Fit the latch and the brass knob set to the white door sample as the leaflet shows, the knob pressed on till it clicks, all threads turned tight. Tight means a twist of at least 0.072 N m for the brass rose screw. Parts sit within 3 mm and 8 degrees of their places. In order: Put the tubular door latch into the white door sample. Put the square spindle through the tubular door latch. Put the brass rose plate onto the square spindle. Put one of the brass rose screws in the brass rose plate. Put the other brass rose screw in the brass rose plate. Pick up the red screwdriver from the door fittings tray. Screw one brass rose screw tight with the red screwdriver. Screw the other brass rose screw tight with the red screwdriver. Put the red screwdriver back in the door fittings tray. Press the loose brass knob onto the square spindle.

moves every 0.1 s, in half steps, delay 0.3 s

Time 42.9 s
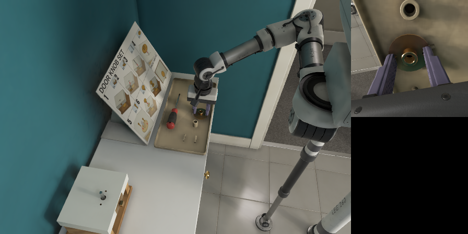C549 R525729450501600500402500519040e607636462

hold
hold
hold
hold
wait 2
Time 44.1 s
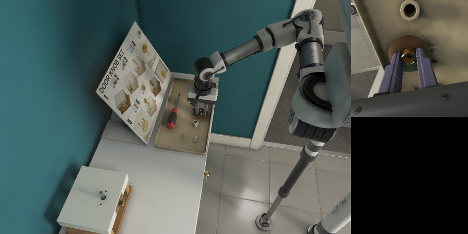C549 R524727449500600500402500519021e607636462

R439446418500534500500
R437450417500534500500
R436456415498534500500
R435464415498534500500
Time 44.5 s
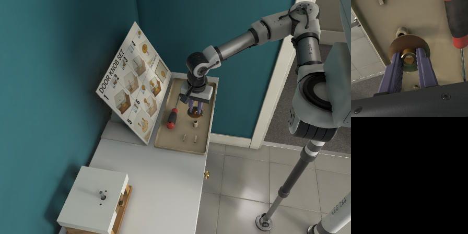C549 R516715439500600500406500534021e599629462

R434470413500536500500
R431476409500536500500
R431478409498534500500
R431480409498534502500
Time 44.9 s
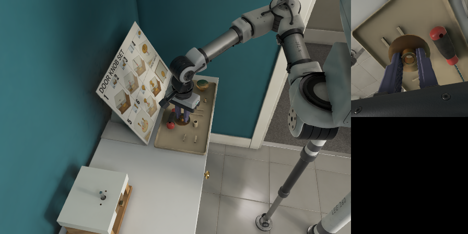C549 R502705419501600500419500559021e576623460

R433480409500534502500
R433480409500534502500
R431480409498534500500e406522457
R431480409498534500500e409526452
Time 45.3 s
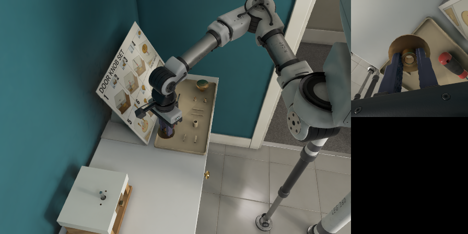C549 R489701403501600500434501575021e560621455

R432482411500534500500e411514442
R432480411500534502500
R433480409500534502500
R431480409500534500500
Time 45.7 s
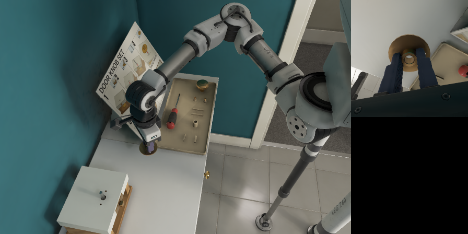C549 R475697385501600500454501589021e540623446

R431482409498534500500
R434482411498534502500
R436482415500532502500
R447484429500526500500
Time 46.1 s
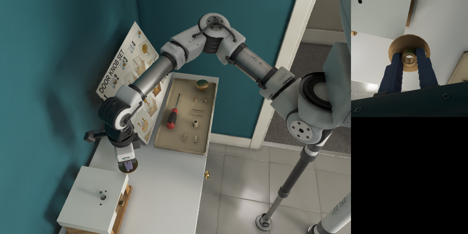C549 R461693366501600500477500597021e523622430

R461488446500518500500
R479494474500510502500
R492496491
hold
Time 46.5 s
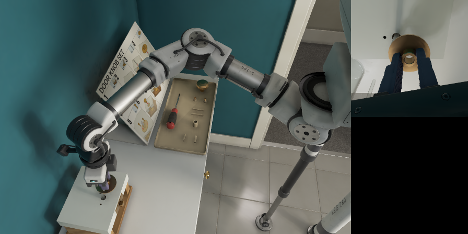C549 R449690349501600500499500600021e512622413

hold
hold
hold
R500514500
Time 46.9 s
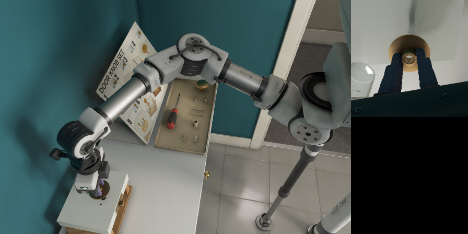C549 R446689346500600500503500600021e510622409

R500526498498502500500
R500530498
R500522500
R502512500
R502506500
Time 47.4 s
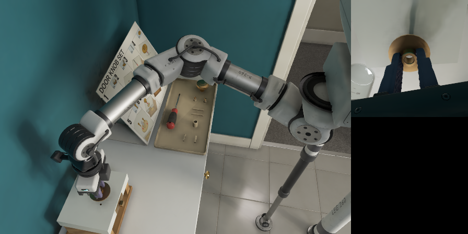C549 R446692345500600500504500600021e510624409

hold
hold
R500516500
R500534500
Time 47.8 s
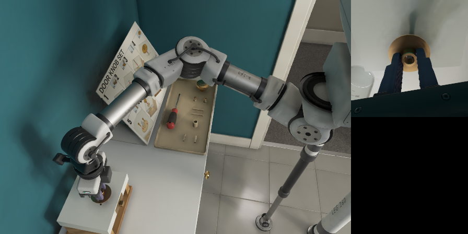C549 R446695345500600500504500600021e509625410

R500538500
R498526500
R500512500
hold
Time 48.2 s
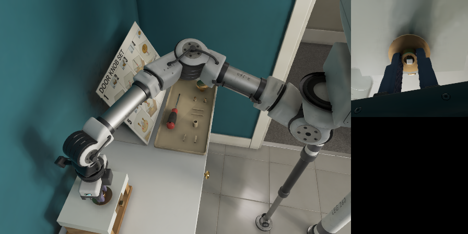C549 R446699346500600500504500600021e509627410

hold
R500502500500500500511
hold
hold
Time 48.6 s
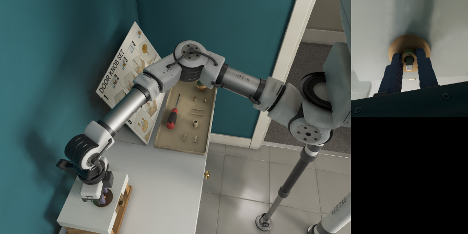C549 R446701346500600500504500600021e509628410

hold
hold
hold
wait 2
R500474500500500500490
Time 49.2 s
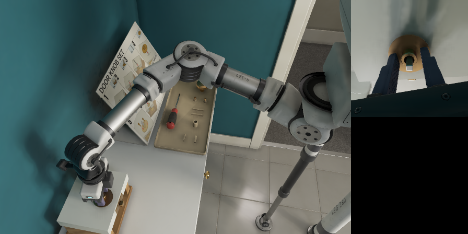C549 R446702346500600500504500600032e509629410

R502448502
R511434516500494500500
R523442536500488500500
R541470563500480500500
R555500581502474500500
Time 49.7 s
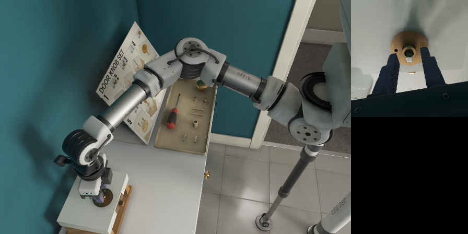C549 R447693346499600500503500600022e510624411

R563518592502470498500
R563520594500470498500
R563520596500470498500
R563518596500468500500
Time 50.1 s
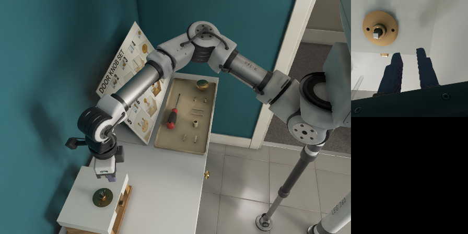C549 R455691359499600500488500599022e517621421

R563518596500468500500
R565518595502470500500
R563518594502470500500
R563518594502470498500
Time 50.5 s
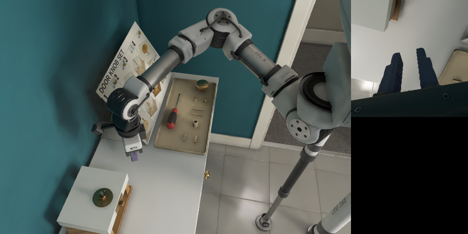C549 R470695381499600499464500593022e536622442

R563520594500470498500
R563520596500470500500
R565518593500468500500
R563518594502468500500
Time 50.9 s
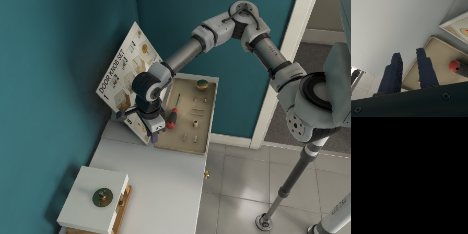C549 R481698398500600500447500585022e549623451

R563518594502470498500
R563518596502470498500
R563518596500470500500
R563520594500470500500
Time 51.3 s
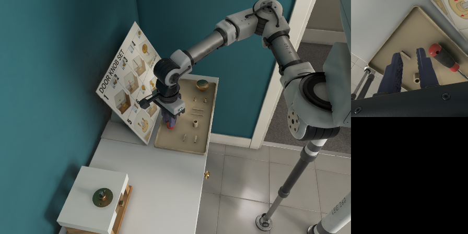C549 R496702419500600500428500569022e575627461

R563524594502470500500
R563530594502468500500
R563536592500468500500
R560538590500468500500
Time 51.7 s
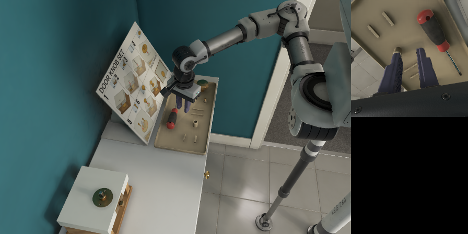C549 R508706436500600499416500555022e590629463

R560542586502470498500
R555542583502472500500
R546536568502476500500
R535526552502482500500
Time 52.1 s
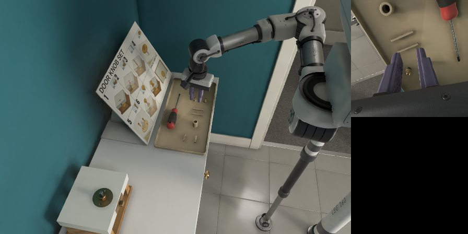C549 R520713455499600499406500534022e607634462

R520514529502490500500
R508506511500496500500
hold
hold
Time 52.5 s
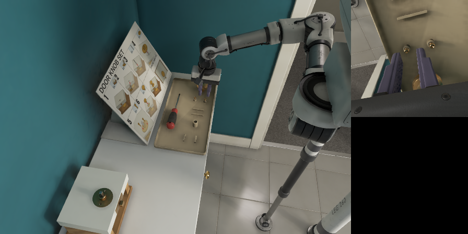C549 R529720468500600500402500520022e616638460

R502518498
R503536495
R503542495
R502534500
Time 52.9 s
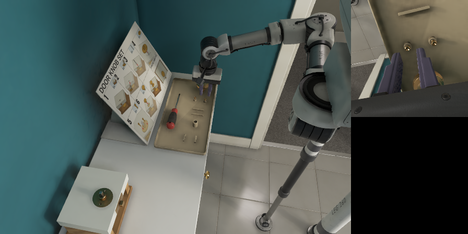C549 R529720468500600500402500519022e617638460

R502520500
R500508500
hold
hold
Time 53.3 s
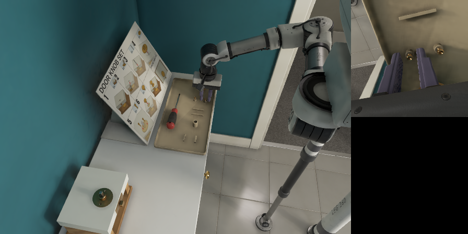C549 R530728468500600500402500519022e616642461

hold
R500500500500500500478
hold
hold
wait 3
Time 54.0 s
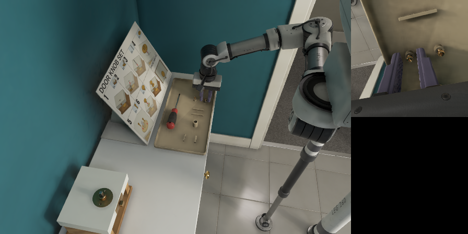C549 R530728467500600500402500519011e616642461

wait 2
R497472496
R491446487e502478498
R474432462
R457438435
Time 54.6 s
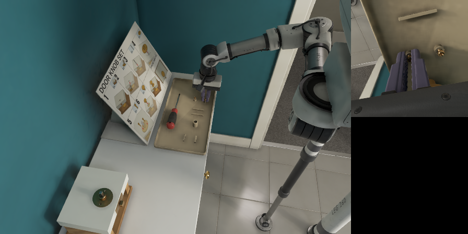C549 R530727467500600500402500519008e616641461

R444440421
R441442418
R441446416
R438452414
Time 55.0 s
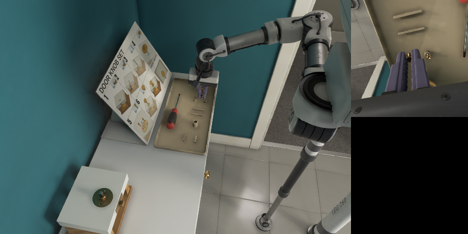C549 R524715458500600500402500519008e613637461

R436462411
R435470409
R435478405
R435482405
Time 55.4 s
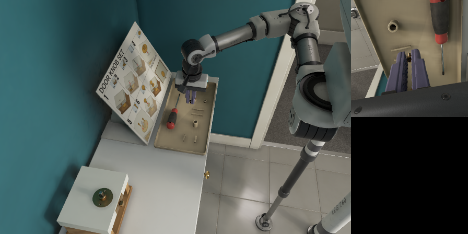C549 R511704441500600500402500519008e600630462

R433484405
R433484405
R433486405
R435486407
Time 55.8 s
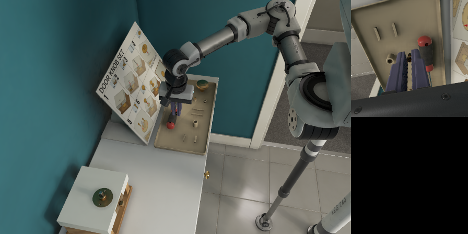C549 R496699420500600501402500519008e575627461

R435484407498500500500
R433484405
R433484405
R433484407
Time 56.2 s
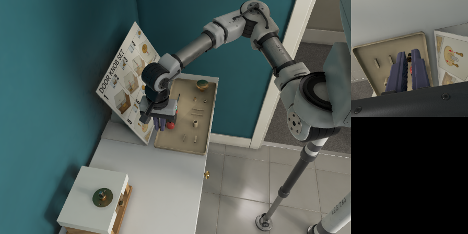C549 R484697403500600500402500519008e559625456

R435484407
R435484405
R435484405
R433484405
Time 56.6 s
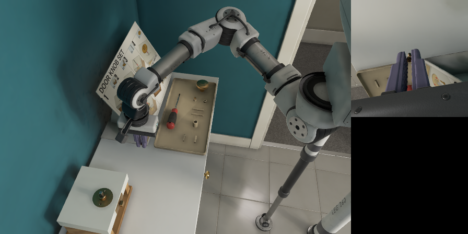C549 R470694384500600500402500519008e539625446

R433486407
R438486412
R449488426
R461490445
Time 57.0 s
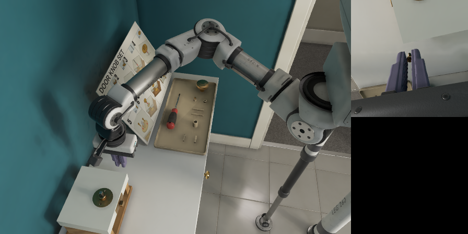C549 R457690364501600500402501519008e522625430

R478494472
R492498491
hold
hold
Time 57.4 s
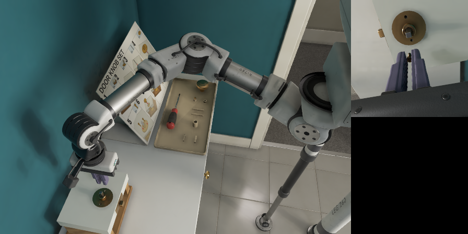C549 R447688350500600500402500519008e512626415

R500500500
R499500496
R495500476
R492504457
R490512449
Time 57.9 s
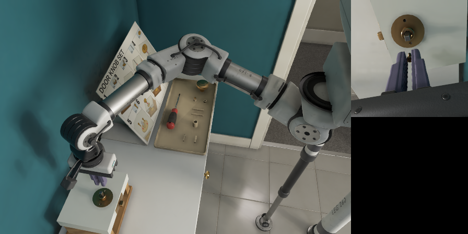C549 R447688350500600500402500519008e511626414

R489520455
R493530473
R498536488
R500536498
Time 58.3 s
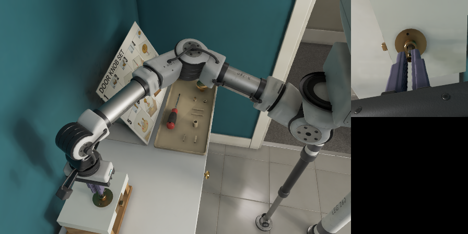C549 R445689343500600500402500519008e508627408

R500530500
hold
R500506500
hold
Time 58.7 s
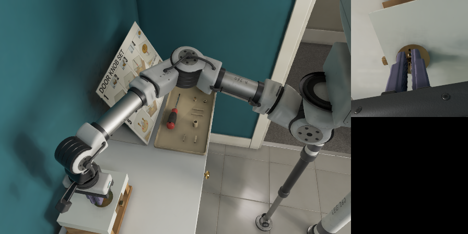C549 R444696339500600500402500519008e506630405

hold
R502500500
R502500502
R502502502
R500506500
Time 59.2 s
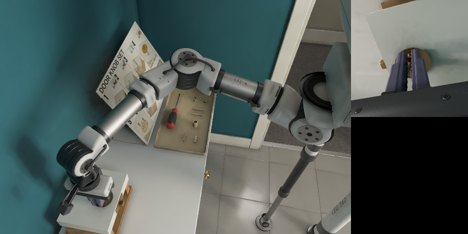C549 R445698339500600500402500519008e506631405

R500510500
R500510500
R500512500
hold
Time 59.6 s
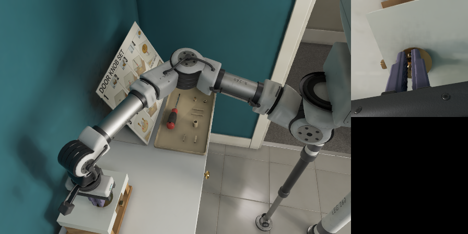C549 R445698339500600500402500519008e506631406

hold
R500504500
R500498500
R500496498
hold
R500500498
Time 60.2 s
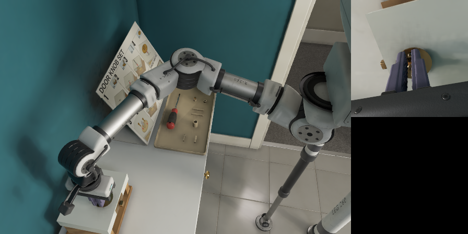C549 R445698339500600500402500519008e506632405

R500506498
R500510500
R500510500
R500512500
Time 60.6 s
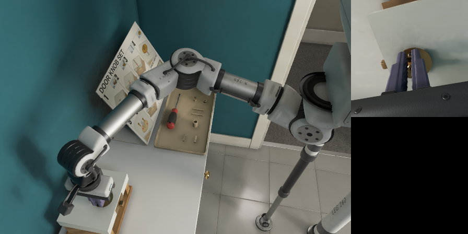C549 R445698339500600500402500519008e506631405

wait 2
R500504500
R500498500
R501496504
R501496506
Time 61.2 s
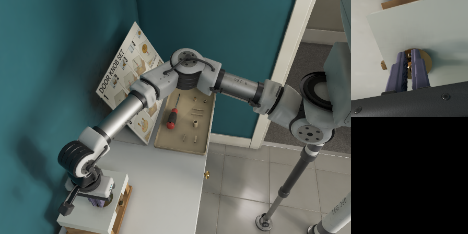C549 R445698339500600500402499519008e506632405

R501502506
R500506502
R500510500
R500510500
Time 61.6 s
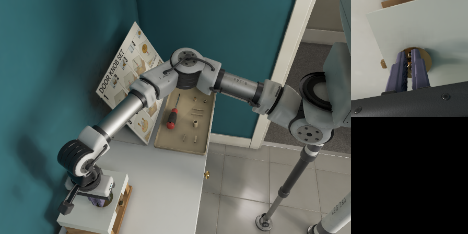C549 R445698340500600500402500519008e506631406

R500512500
hold
hold
R500504500
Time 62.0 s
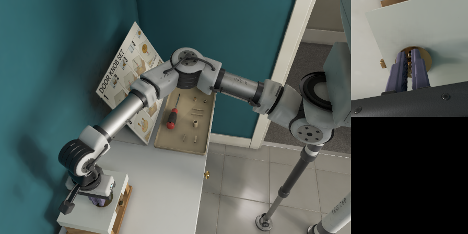C549 R445698340500600500402500519008e506632406

R500498500
R498496498
R495496497
R497500496
R500506498
R500510500
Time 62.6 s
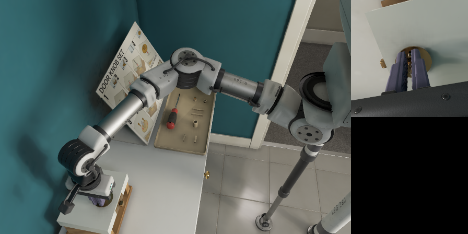C549 R445698340500600500402500519008e506631406

R500510500
R500508500
hold
hold
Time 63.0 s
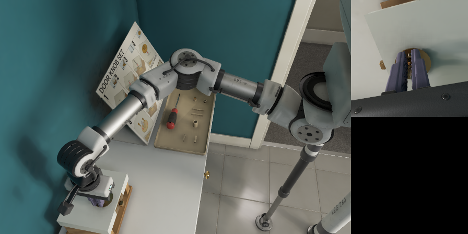C549 R444699340500600500402500519008e506632405

hold
R500504500
R500508500
R500510500
R500510500
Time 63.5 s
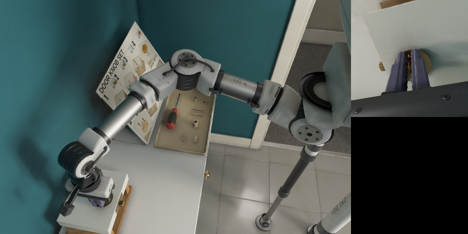C549 R444700340500600500402500519008e506632405

hold
hold
R498502500500500500514
hold
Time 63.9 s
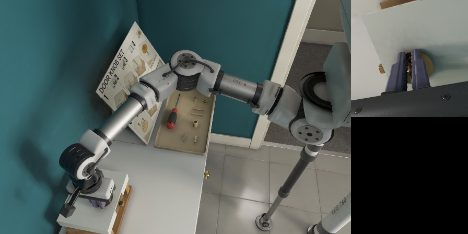C549 R445702339500600500402500519008e506633405

hold
hold
hold
hold
hold
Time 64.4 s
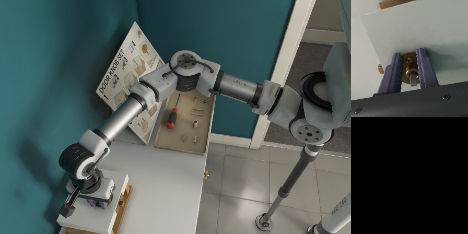C549 R444702339500600500402500519022e506633405

hold
R500474502
R501448504
R510434518
R522442539
R537472566
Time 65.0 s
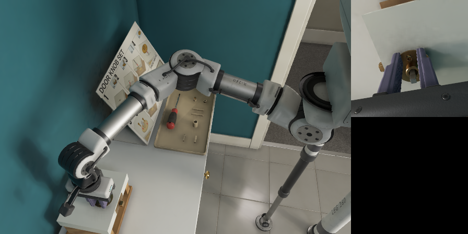C549 R445697340500600500402500519022e506631406

R549500586
R556518599
R558518601
R558518601
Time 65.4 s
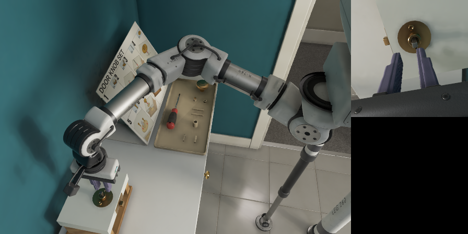C549 R450690349500600500402500519022e511626413

R558518599
R556518601
R556518601
R556518601
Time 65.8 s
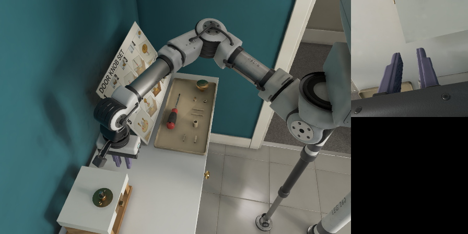C549 R462693370499600500402499519022e523626432

R558520599
R558520599
R556518599
R556518601
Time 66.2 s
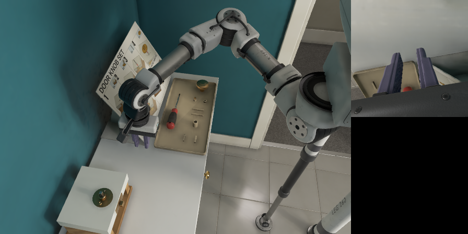C549 R475698393500600500402500519022e544626450

R558518601
R558518601
R556518599502500500500
R556518599
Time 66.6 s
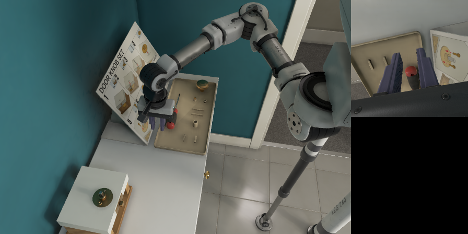C549 R485701411500600499402500519022e559628457

R556520599
R556524601
R556530599
R556534597
